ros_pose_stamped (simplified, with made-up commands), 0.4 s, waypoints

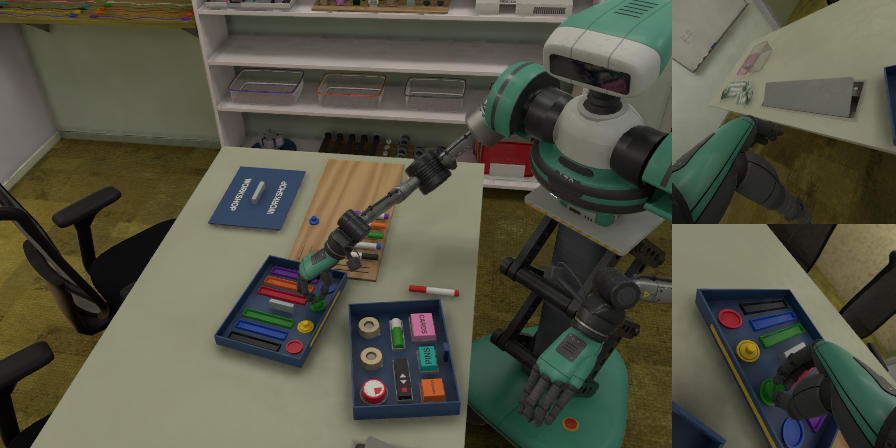R 608 -321 50, 0 0 -100, 87 -49 0, 6, tips 15 37 124, 24 57 125, 6 58 126, -10 42 56, -22 42 51. L 552 294 246, 1 0 -100, -100 0 -1, 96, tips 15 12 123, 21 -106 124, 4 -106 125, -13 -107 122, -28 -104 102. Base. Camera 1216 642 1196, -45 -63 -63, -78 62 -6
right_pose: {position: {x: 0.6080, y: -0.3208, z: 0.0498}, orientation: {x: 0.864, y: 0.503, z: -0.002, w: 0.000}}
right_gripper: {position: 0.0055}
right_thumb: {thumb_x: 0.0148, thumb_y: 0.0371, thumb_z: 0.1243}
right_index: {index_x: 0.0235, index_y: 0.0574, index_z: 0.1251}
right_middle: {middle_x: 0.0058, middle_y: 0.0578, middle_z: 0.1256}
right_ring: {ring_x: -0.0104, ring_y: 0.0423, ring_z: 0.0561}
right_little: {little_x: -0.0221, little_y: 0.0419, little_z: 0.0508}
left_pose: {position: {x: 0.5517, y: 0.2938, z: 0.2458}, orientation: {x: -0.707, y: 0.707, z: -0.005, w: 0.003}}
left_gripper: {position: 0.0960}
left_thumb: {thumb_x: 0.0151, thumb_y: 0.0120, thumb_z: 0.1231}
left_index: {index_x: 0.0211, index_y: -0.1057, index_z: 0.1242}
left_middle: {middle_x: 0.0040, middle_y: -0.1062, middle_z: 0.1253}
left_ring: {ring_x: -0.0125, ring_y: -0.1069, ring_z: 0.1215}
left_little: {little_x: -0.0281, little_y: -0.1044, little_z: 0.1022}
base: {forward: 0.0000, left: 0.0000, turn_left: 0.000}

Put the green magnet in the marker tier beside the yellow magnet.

right_pose: {position: {x: 0.6079, y: -0.3202, z: 0.0393}, orientation: {x: 0.865, y: 0.502, z: -0.003, w: 0.001}}
right_gripper: {position: 0.0048}
right_thumb: {thumb_x: 0.0148, thumb_y: 0.0361, thumb_z: 0.1243}
right_index: {index_x: 0.0235, index_y: 0.0586, index_z: 0.1252}
right_middle: {middle_x: 0.0058, middle_y: 0.0590, middle_z: 0.1257}
right_ring: {ring_x: -0.0106, ring_y: 0.0426, ring_z: 0.0560}
right_little: {little_x: -0.0217, little_y: 0.0419, little_z: 0.0507}
left_pose: {position: {x: 0.5520, y: 0.2938, z: 0.2460}, orientation: {x: -0.707, y: 0.707, z: 0.000, w: 0.000}}
base: {forward: 0.0005, left: 0.0000, turn_left: 0.001}
